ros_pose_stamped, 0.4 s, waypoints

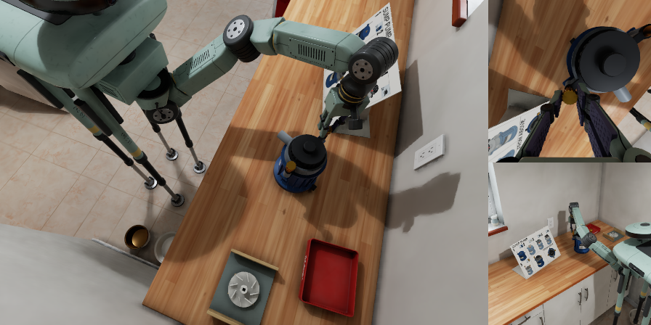R 777 124 216, 0 0 -100, -83 -56 0, 25. Base. Camera 723 -331 798, -18 37 -91, 88 47 2
pose: {position: {x: 0.7768, y: 0.1237, z: 0.2162}, orientation: {x: -0.883, y: 0.469, z: 0.002, w: 0.001}}
gripper: {position: 0.0249}
base: {forward: 0.0000, left: 0.0000, turn_left: 0.000}

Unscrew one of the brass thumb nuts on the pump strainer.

pose: {position: {x: 0.7754, y: 0.1235, z: 0.2173}, orientation: {x: -1.000, y: 0.008, z: 0.002, w: 0.000}}
gripper: {position: 0.0166}
base: {forward: -0.0001, left: 0.0000, turn_left: 0.000}
